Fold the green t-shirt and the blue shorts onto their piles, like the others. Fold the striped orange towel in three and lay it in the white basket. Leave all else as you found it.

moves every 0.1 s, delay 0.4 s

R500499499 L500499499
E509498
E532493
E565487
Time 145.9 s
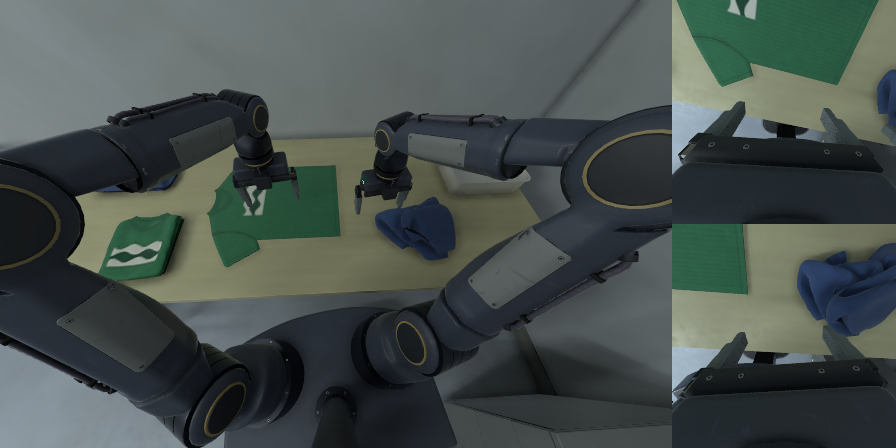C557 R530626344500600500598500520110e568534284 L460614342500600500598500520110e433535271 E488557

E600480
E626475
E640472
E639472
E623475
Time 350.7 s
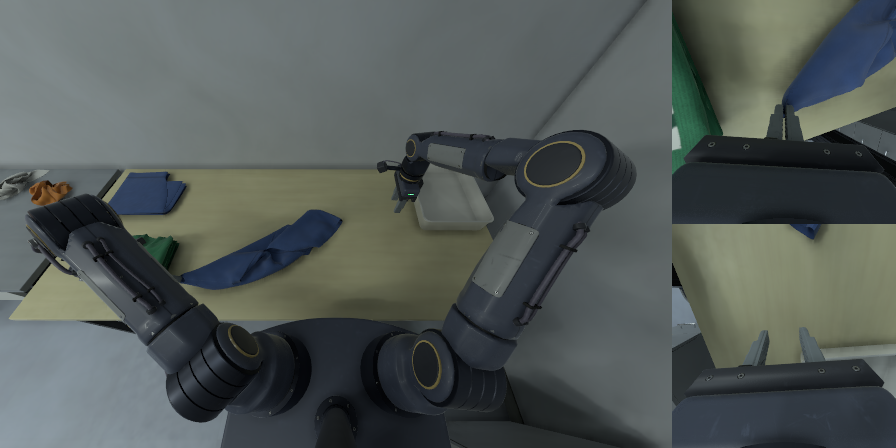C556 R551647369491600500500500600043e579552303 L363690321542590514590461482003e391580302 E500555

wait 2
E511504
E527510
E536513
E529511
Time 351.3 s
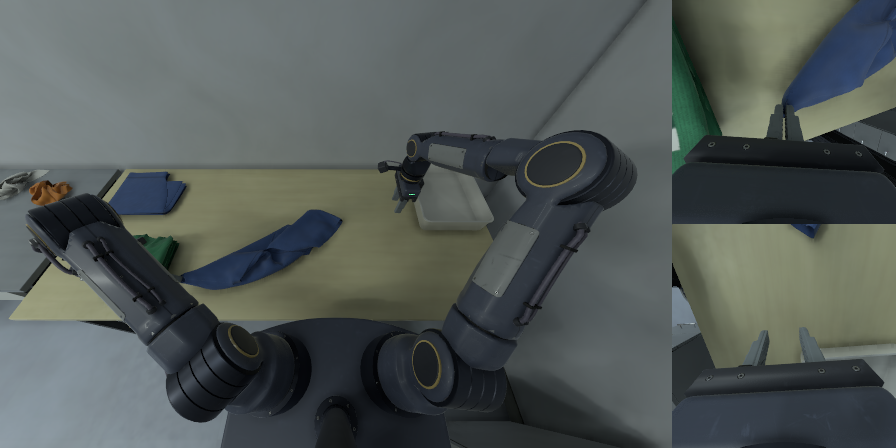C556 R552647369491600500500500600043e579552303 L364690321542590514590461482003e391580302 E500555

hold
hold
hold
hold
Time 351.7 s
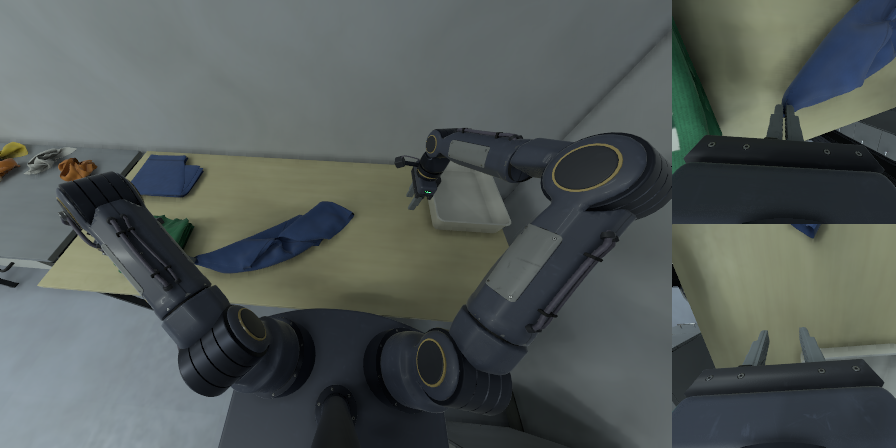C558 R567647363491600501512500599043e587551294 L375689337543590509588461472003e400579315 E507557

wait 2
R490503499500501501500
R478506499501502503500
R464511498501503505500
R454514497502504506497
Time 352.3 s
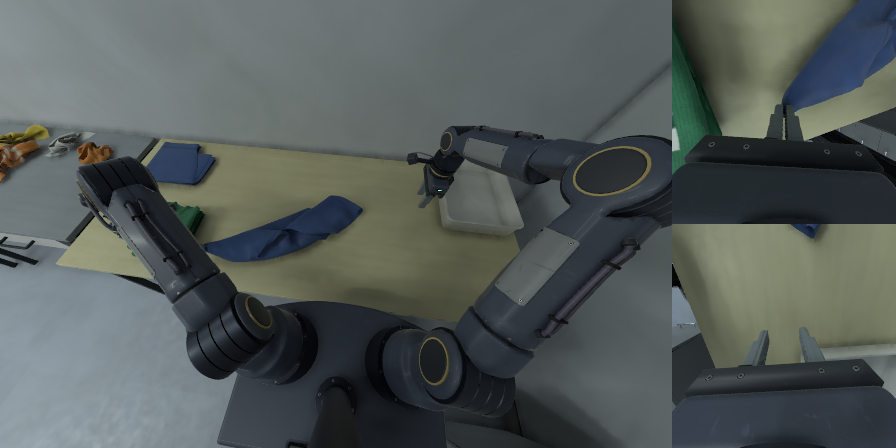C559 R570646362491600502514500599043e588551292 L377689340544590508587461470003e402579317 E508558

R449515498502504507500
R448514498502504507500
R448515498502504507500
R449515498502504507500
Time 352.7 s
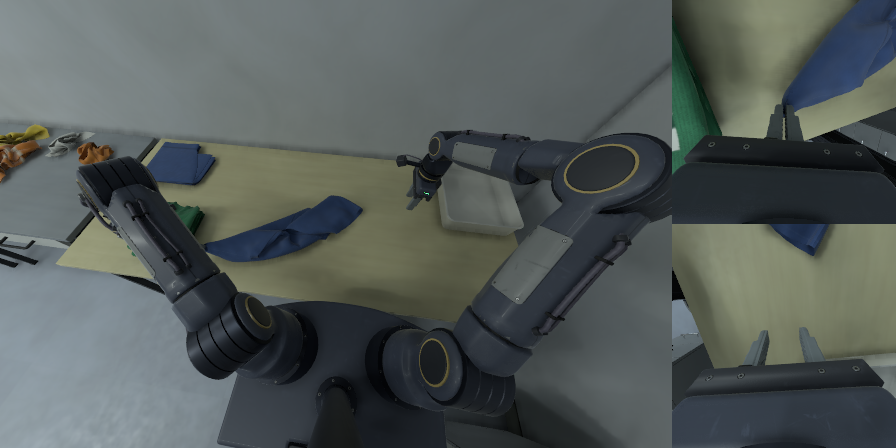C559 R556651362486599504518499598043e585552295 L377689340543590508587461470003e402579317 E508558

R450515498502504507500
R449515498502504507500
R448515498503505507500
R450514498503505507500
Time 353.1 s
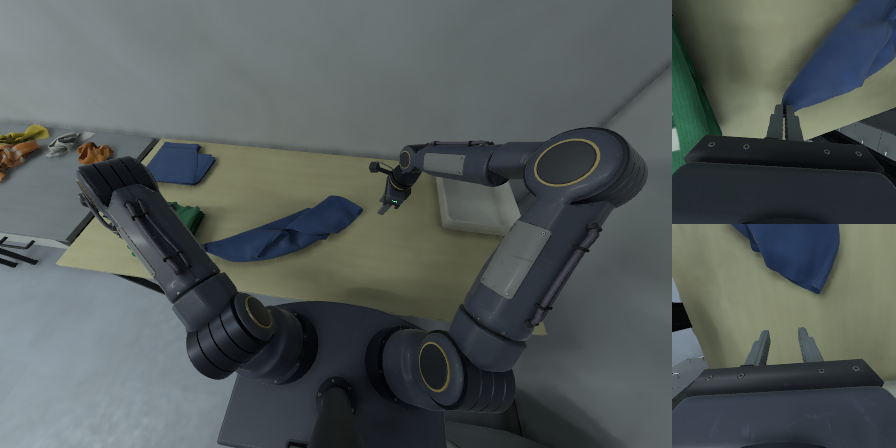C559 R534658361477597507524499597040e579554301 L377689340543590508587461470003e402579317 E508558

R460511498502503506500
R471508498501502505500
R485504499
hold
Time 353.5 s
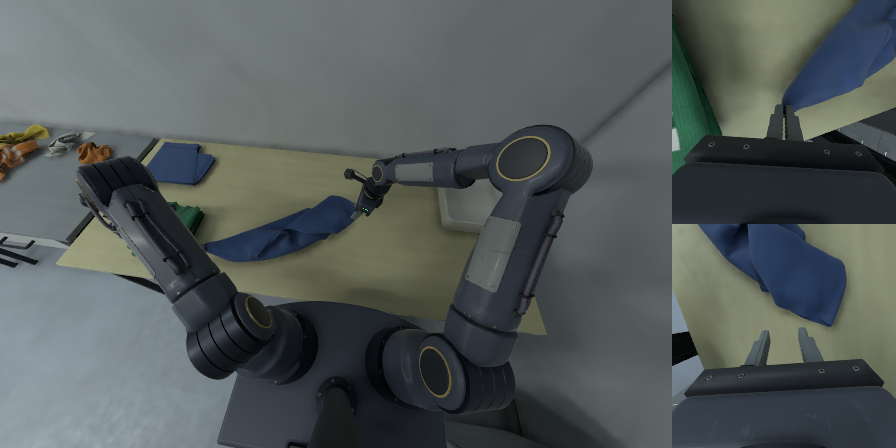C559 R513664361468594512531498595040e569558308 L378689340543590508587461470003e402578317 E508558

hold
hold
R502500503500504500500
R504501507500508500500
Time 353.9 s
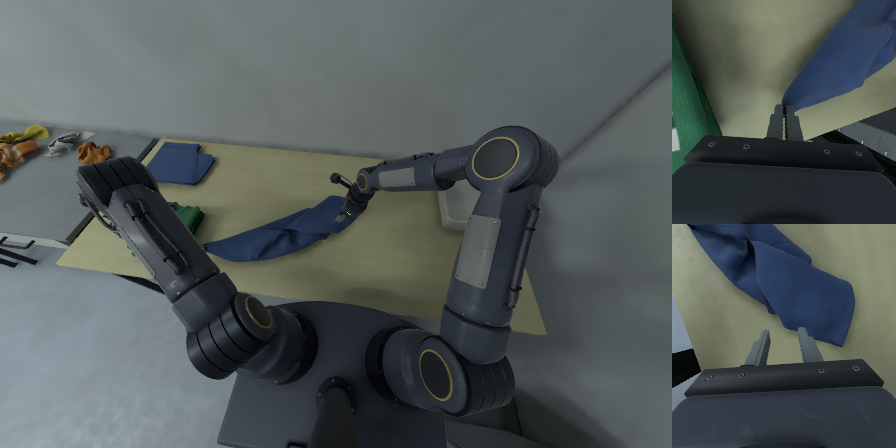C559 R505666361465593514533499595040e566560310 L378689340544590508587461470003e402578317 E508558

R505502512500512499500
R507503516499515498500
R507503518499516498500
R508503518499516499500
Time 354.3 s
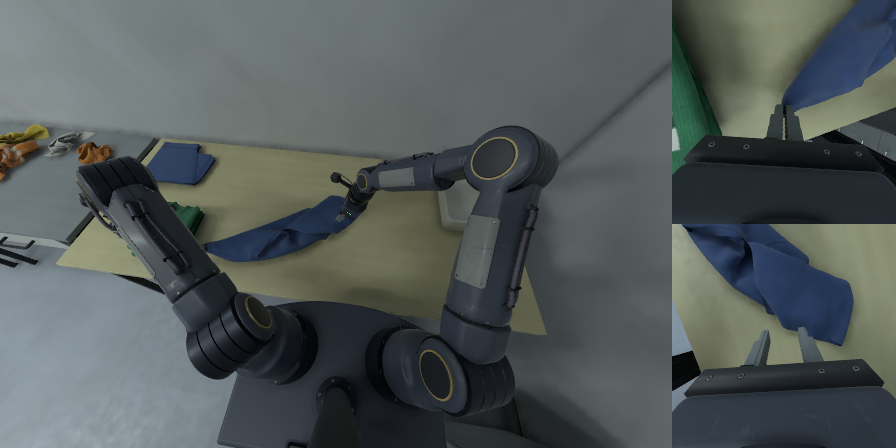C559 R505667363465593515538499593040e565559310 L378689340544590508587461470003e402578317 E508558

R508504517499517499500
R507504516499517499500
R506503516500517499500
R507503516500517498500
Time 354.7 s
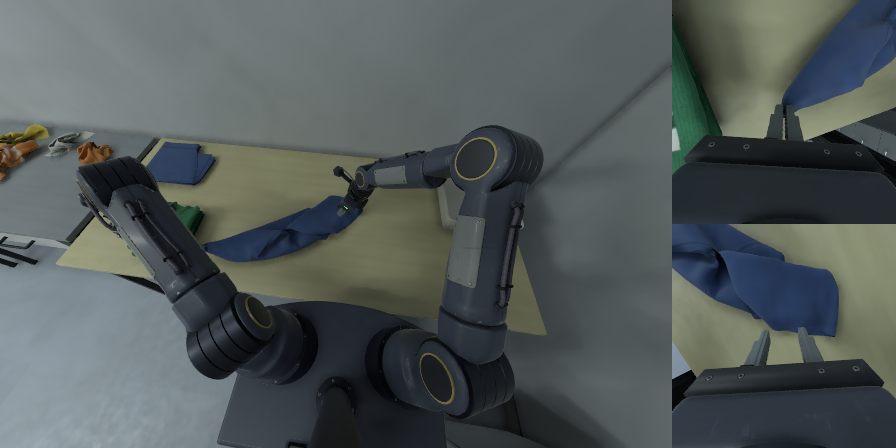C559 R508668370471594521557499582040e559560311 L378689340544590508587461470003e402578317 E508558

R507504514499517498500
R507504513499516498500
R507504513499517499500
R507504512499517499500
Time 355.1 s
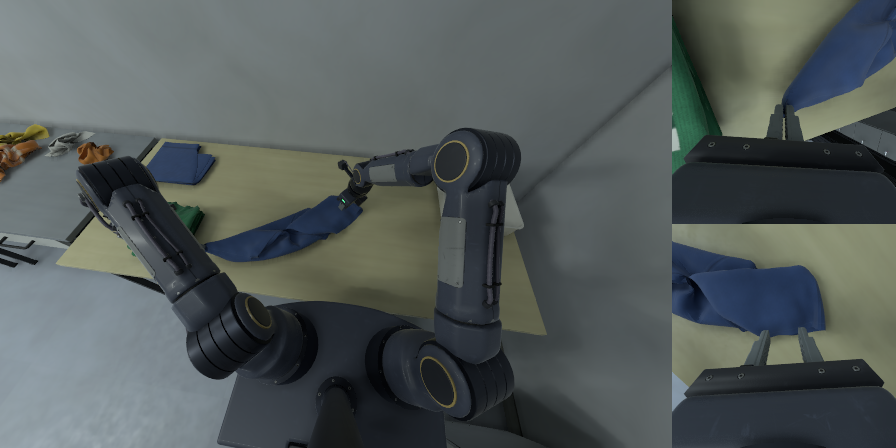C559 R511670377479594526576499565040e551561312 L378689339543590508587461470003e402578317 E508558

R506504511499516498500
R505504510499516498500
R505504509500517499500
R505505508500517499500
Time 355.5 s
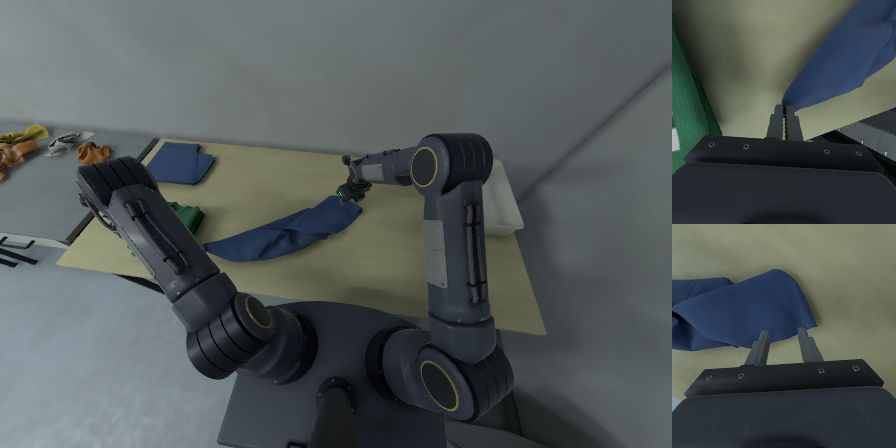C559 R513672383488595528589498545040e543563313 L378689339543590508587461470003e402578317 E508558

R505505507499516498500
R505505506499516498500
R504506506499517499500
R504508506500517500500
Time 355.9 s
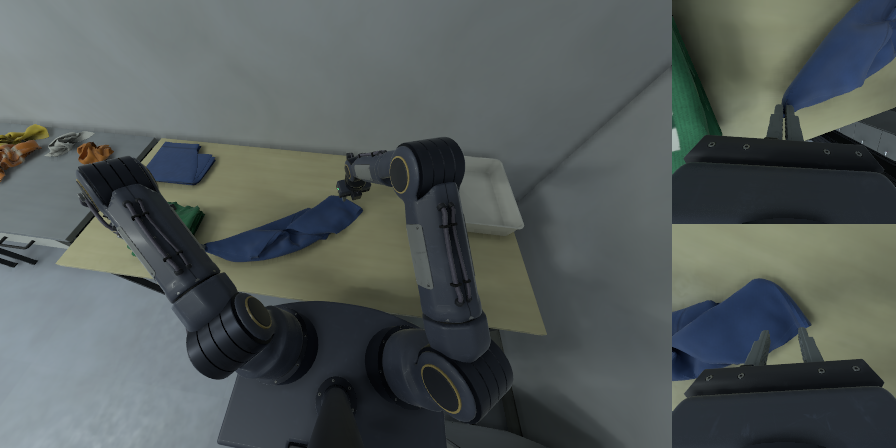C559 R515675387497596529598497522040e535567314 L378689339543590508587461470003e402578317 E508558

R504510507501517501500
R504512508501517501500
R503512507500517502500
R503513506501517502500
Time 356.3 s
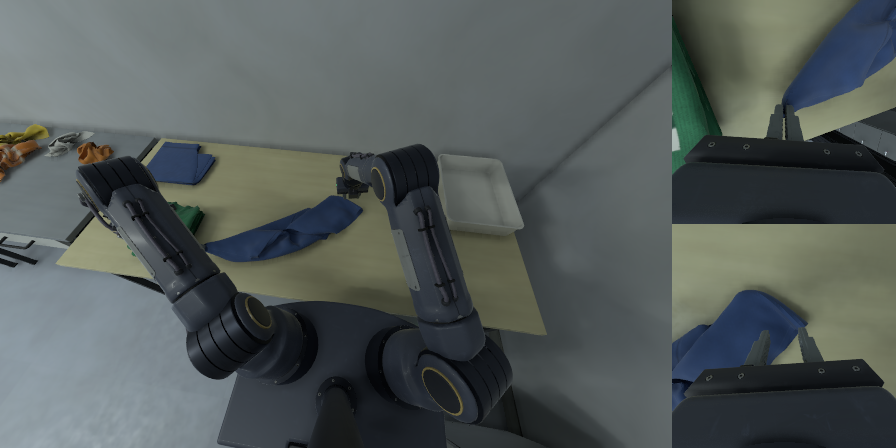C559 R517678390505596527600495498040e528572315 L378689339543590508587461470003e402578317 E508558

R504513505501516501500
R503513504501516501500
R503513503501516501500
R502514501501516501500
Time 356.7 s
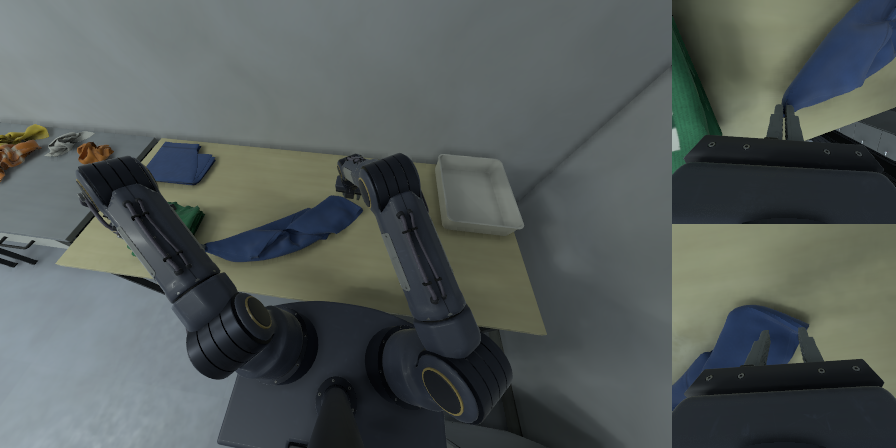C559 R518683394510596526596498473040e524579317 L378689339543590508587461470003e402578317 E508558

R502517501500512501500
R501520501500507501500
R502524501
R501525501
